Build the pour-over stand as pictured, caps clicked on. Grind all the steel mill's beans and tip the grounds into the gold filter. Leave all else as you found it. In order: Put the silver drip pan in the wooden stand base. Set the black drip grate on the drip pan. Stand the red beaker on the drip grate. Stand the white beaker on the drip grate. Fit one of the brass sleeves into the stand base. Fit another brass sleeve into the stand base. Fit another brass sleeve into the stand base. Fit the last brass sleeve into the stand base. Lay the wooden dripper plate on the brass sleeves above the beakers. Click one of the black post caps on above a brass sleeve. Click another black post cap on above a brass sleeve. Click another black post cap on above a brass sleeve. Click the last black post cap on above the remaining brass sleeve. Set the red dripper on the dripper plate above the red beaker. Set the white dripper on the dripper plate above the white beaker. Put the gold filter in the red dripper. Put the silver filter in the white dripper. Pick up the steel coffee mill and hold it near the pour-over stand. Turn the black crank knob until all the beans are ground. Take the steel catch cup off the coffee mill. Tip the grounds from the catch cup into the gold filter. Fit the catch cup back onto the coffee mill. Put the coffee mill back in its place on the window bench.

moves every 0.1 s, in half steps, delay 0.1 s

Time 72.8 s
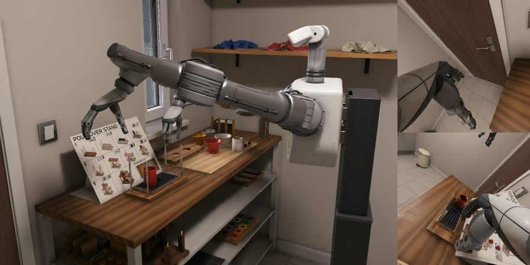C515 R473618679499600500446499416069t512509634i526594635m507594635r489544571e566589725 L424574549501600500591499542104t509510633i525388635m507387635r489387631e502526490

R571508592
R571508590
R573510590
R574512588
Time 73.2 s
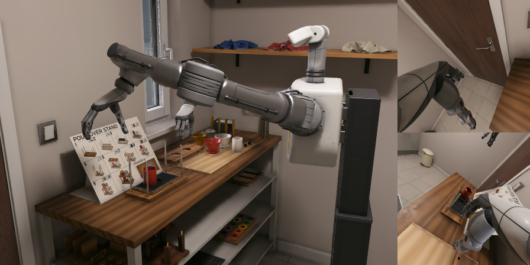C515 R487619698500600500447500415069t512509634i526594635m507594635r489544571e582589735 L425574549501600500591499542104t509510633i525388635m507387635r489387631e502526490

R576512587
R576510585
R579510583
R579512581e568478516
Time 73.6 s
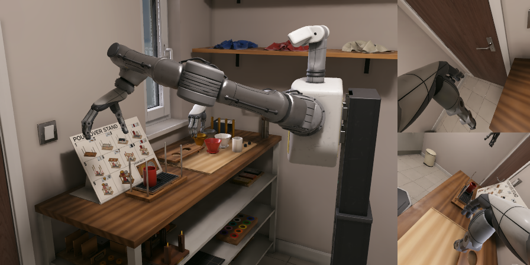C515 R505622719500600500447499415069t512509634i526594635m507594635r489544571e604586742 L425573549500600500591500542104t509510633i525388635m507387635r489387631e502526490

R579514581
R579512579
R582514575
R582514575
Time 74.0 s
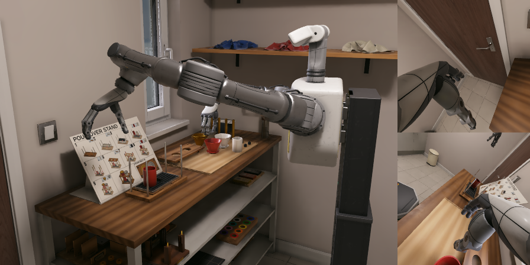C515 R521625736500600500447499415069t512509634i526594635m507594635r489544571e619581744 L425573549500600500591500542104t509510633i525388635m507387635r489387631e502526490

R584514574
R587516572
R587518568
R584520564
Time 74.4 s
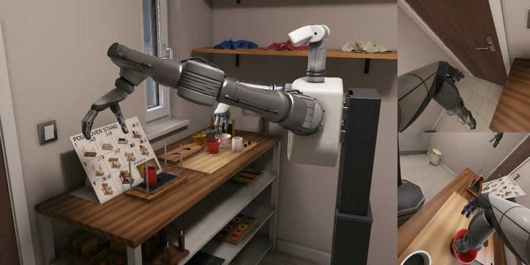C515 R539629752500600500447499415069t512509634i526594635m507594635r489544571e632577744 L425573549500600500591500542104t509510633i525388635m507387635r489387631e502526490

R578520554e533486498
R564518542e525484498
R546516526e514494498
R528514513
